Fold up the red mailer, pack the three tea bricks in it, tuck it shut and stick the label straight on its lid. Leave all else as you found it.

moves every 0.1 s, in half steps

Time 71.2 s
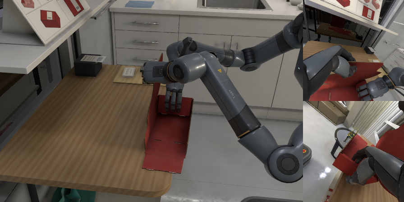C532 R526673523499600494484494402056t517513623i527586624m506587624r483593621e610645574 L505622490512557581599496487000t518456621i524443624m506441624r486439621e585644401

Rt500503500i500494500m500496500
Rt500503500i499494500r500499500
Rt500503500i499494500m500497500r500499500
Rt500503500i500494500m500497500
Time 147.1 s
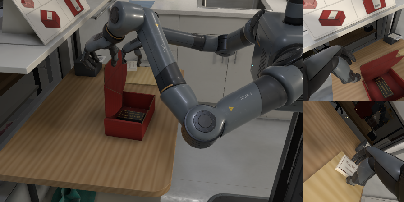C532 R476664604498599513400498498051t516511623i526579625m506580625r485577621e589638597 L462608482508594533597500477043t517483623i526423625m506423624r485423621e530617404

R550466381499452498500
R550470381499452498500
R552470380499450498500
R552470380499450498500t502514499
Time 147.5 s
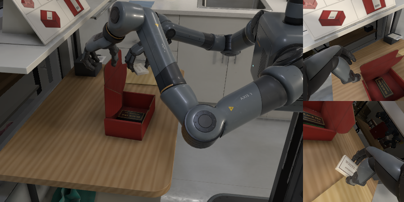C532 R488656576493599511409498459051t516512623i526579625m506580625r485577621e595638599 L462608482508594533597500477043t517483623i526423625m506423624r485423621e530617404

R549472380499450498500
R532478376499450498500
R511484370499448498500
R486494372499448498500
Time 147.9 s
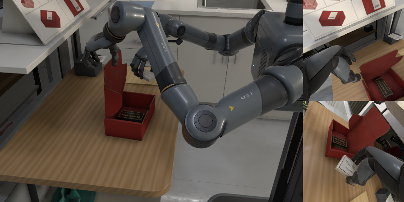C532 R495651549490599508431499428051t517511624i526579625m506580625r485577621e590637598 L462608482508594533597500477043t517483623i526423625m506423624r485423621e530617404

R466500373497450500500
R456504374497452500500
R455510377499452498500
R461532386500458500500
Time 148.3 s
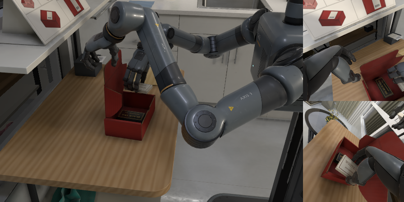C532 R486652522489599504461499408051t517511624i526579625m506580625r485577621e569636587 L462608482508594533597500477043t517483623i526423625m506423624r485423621e530617404

R468556403498470501500
R479570433498484501500
R489570467
R498556489
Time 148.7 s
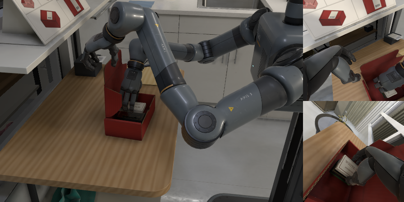C532 R481666506488599502475499403051t517511624i526579625m506580625r485577621e563639577 L462608481508594533597500477043t517483623i526423625m506423624r485423621e530617404

R500538497498500501500t501511499i500494499m500497499
R500520500t500504500i500498500m500499500
Rt500499500i500501500m500501500r500501500
Rt500499500i500501500m500501500r500502500
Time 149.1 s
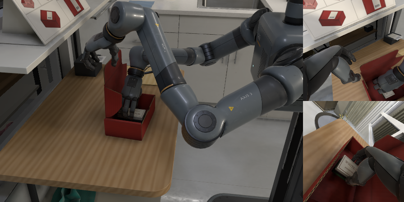C532 R481671506488599501475498403053t517510624i527580625m506581625r485577621e564640577 L462608482508594533597500477043t517483623i526423625m506423624r485423621e530617404

Rt500498500i500502500m500502500r500503500
Rt500498500i500502500m500503500r500503500
Rt500495500i501506500m500506500r499507500
Rt500491500i501511500m500510500r499513500
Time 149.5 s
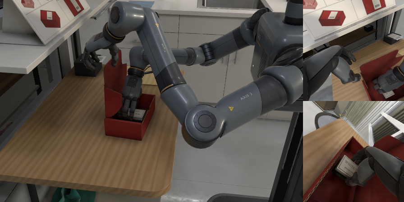C532 R481671506488599501475498403057t516508624i527582625m506583625r484580621e564640577 L462608482508594533597500477043t517483623i526423625m506423624r485423621e530617404

Rt500493500i501509500
hold
hold
hold
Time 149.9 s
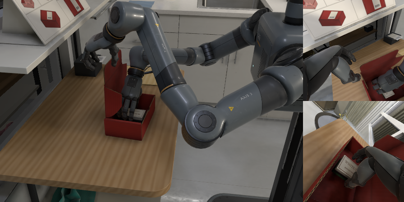C532 R481671506488599501475498403075t516501624i528592625m506592625r483592621e564640577 L462608482508594533597500477043t517483623i526423625m506423624r485423621e530617404

R500456500t500503500i500498500m500498500r500498500
R503416503499502498500m500499500r500495500
R512414519498512494500t501508501i500496501m500498500
R524440540498522489500t500504500i500496500m500496500r500496500
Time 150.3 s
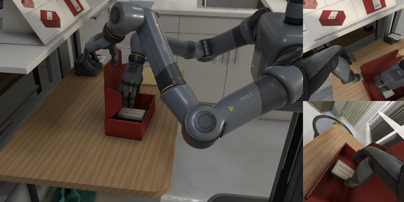C532 R483656509491600501469498405067t517506624i527589625m506590625r484588621e562637579 L462608481508594533597500477043t517483623i526423625m506423624r485423621e530617404

R536464562495534483500t500503500m500495500r500496500e537506536
R545480578491544481500t500502499i500498499m500495500r500495500 L502500509t500497500i500503500m500502500r500502500
R543490582490550482500t500503500i500496500m500495500r500496500 L508498546496500501500t500493499i500504499m500501500
R535492579491552484500t500504500i500495500m500495500r500495500 L517498586489500502500t500498500i500503500m500501500
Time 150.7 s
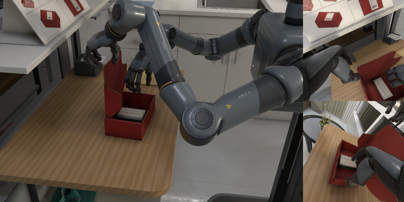C532 R492652523502600497443498418060t517509624i527585625m506585625r484583621e573639588 L462608485508594532597500477038t517480623i526426625m506425624r485425621e529616406

R526494581491552487500t500505500i499495500m500495500 L522500606487500503500t500499500r500504500
R520496581488552489500i500495500m500495500r500496500 L521502609487500503500t500492499i500505499m500503500r501506500
R511496573486552491500t500504500i500496500m500496500 L521504599489500502500t500499500i500502500m500502500r500501500
R501494568483552493500t500501500i500499500m500499500r500498500 L518508588490500504500t500497500i500504500m500504500r500505500
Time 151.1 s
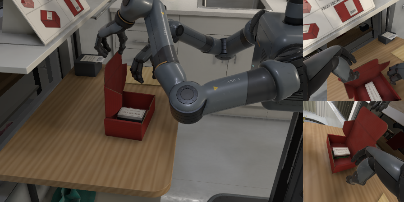C532 R496651540507599485416498447049t517513624i526579625m506579625r485579621e587641594 L467608508506597523597499477030t517475623i526430624m506427624r485429621e523611422

R493490565480552496500t500506500i500497500m500498500 L513522563494500502500t500499501i500503501m500504501r500505500
R488490559478552496500t500499500i500499500m500499500 L507536542496500501500i500505500m500507500
R485490553478550496500t500504500i500497500m500498500 L504544526t500497500i500505500m500505500r500505500
R483490550476550497500t500501500i500499500m500499500e524524485 L503546519t500496500i500504500m500505500
